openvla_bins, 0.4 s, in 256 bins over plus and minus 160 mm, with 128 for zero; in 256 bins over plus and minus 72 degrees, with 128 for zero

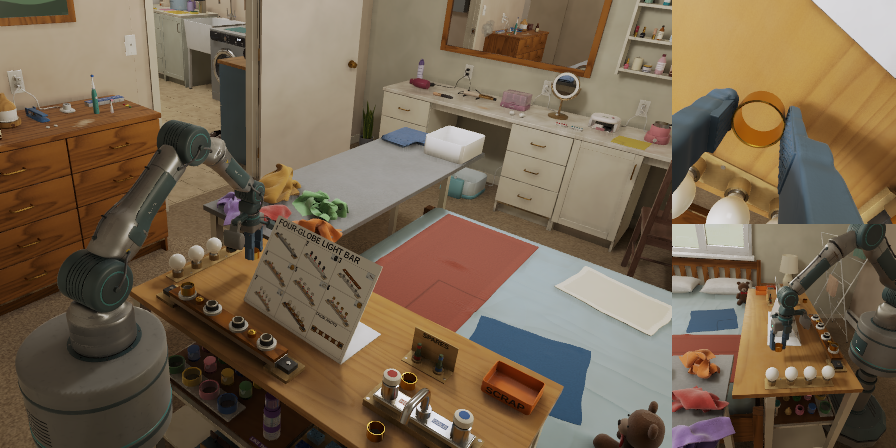R -296 109 1873, -7 88 47, -36 42 -83, 42. Base. Camera 1863, 7 -88 -46

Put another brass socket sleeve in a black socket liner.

92 145 52 128 127 128 96 128 128 128
